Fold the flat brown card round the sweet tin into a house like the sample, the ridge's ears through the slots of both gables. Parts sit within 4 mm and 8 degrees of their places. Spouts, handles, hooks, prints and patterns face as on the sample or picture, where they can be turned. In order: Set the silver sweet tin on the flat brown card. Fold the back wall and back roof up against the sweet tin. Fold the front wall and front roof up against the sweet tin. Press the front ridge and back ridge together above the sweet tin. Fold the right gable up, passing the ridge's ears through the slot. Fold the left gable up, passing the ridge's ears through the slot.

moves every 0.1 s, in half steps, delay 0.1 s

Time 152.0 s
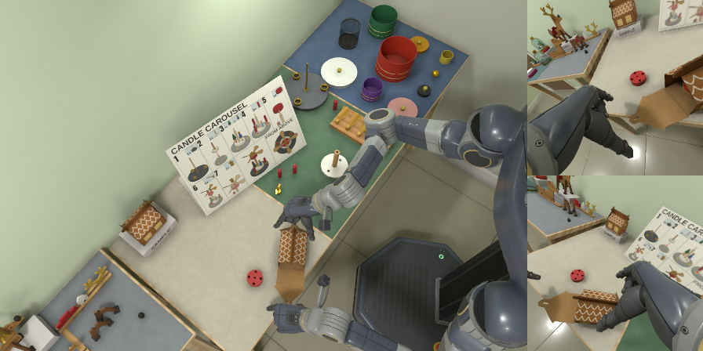C564 R505802351488594468406499534068t516490624i516601625m506544574r490540566l479539560e572782423 L500826298501598518600500492071t515512623i515396624m506456574r490460566l479461560e589809254

hold
hold
R502500498t500508501i500491501e496494503 L502502500t500492501i500508501
R501502496t500511501i500488501 L502504500t500489501i500512501
R501504496t500513501i500490500 L502504500t500487501i500512501
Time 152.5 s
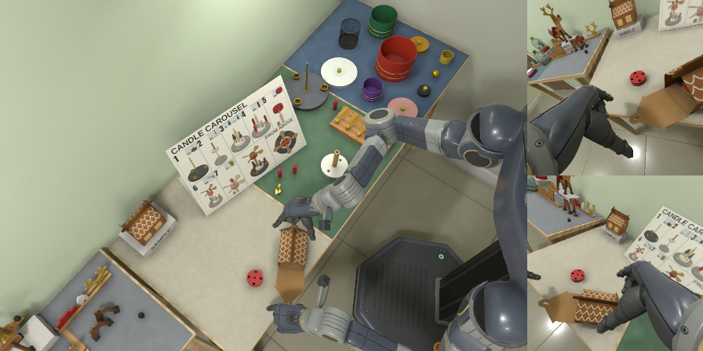C564 R505802350488594468406499534067t515490624i515601625m506544574r490540566l479539560e572781423 L500826298501598518600500492068t515510624i515398625m506456574r490460566l479461560e589809254

R503504495t500512500 L500504498t500489497i500506499
R503504495500502500500t500512500i500494499 L500506498t500489491i500507490
R501506496t500512500i500489500 L502506500500502500500t501487483i500509486
R501506494t500512500i500488500 L502506500t501490485i501510483
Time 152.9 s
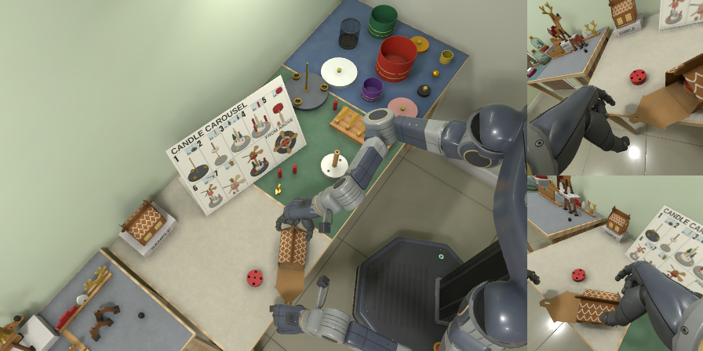C564 R505803349488594468406500534046t515506624i515589625m506544574r490540566l479539560e571781423 L500828298501598518600500492045t515494622i515412625m506456574r490460566l479461560e590809254

R503506491t500511500i500489500 L500508498t500489490i501509489
R503508491500502500500t500509500i500488500 L500510498t500489496i501510495
R501508492t500508500i500488500 L502510498t501489499i501510499
R501508492t500509500i500487500 L502510498t501491500i501512500
